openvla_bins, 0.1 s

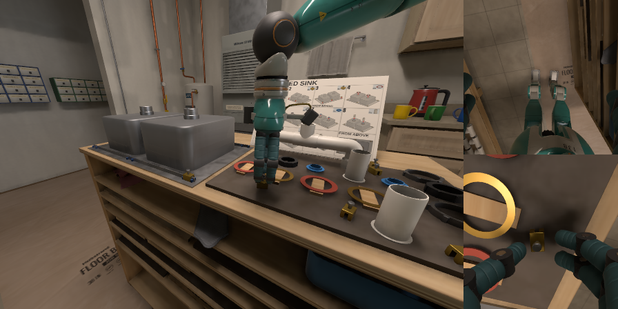R 68 37 335, -1 94 34, -19 33 -92, 27, tips 0 -23 145, 12 22 146, -12 21 146. L -309 -178 49, 0 94 34, 70 -25 67, 126, tips 0 75 145, 12 -74 147, -12 -74 147. Base. Head -46 20. Camera 198, 0 -94 -34

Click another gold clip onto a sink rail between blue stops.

128 131 130 128 128 128 55 128 128 128 128 128 128 128 128 128 128 128 128 128 128 128 255 128 128 128 128 128 128 128 128 128 128 128 128 128 128
